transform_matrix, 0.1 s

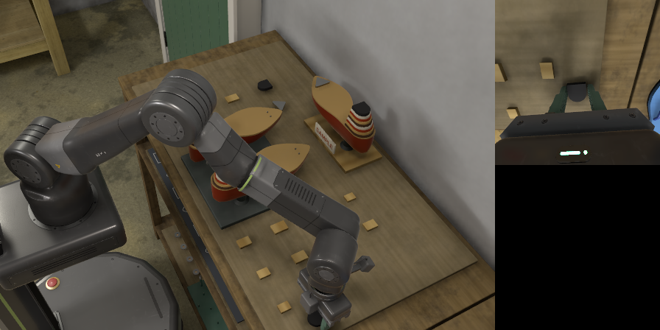R 460 -530 873, 0 0 -100, 7 -100 0, 39. Base. Camera 106 -909 1919, 29 59 -76, 90 -44 0
matrix: 0.997 0.074 -0.001 0.460 0.074 -0.997 0.000 -0.530 -0.001 0.000 -1.000 0.873; gripper: 0.039
base: 0.000 0.000 0.000

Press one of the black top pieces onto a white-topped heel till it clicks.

matrix: 0.997 0.075 -0.001 0.460 0.075 -0.997 0.000 -0.530 -0.001 0.000 -1.000 0.874; gripper: 0.023
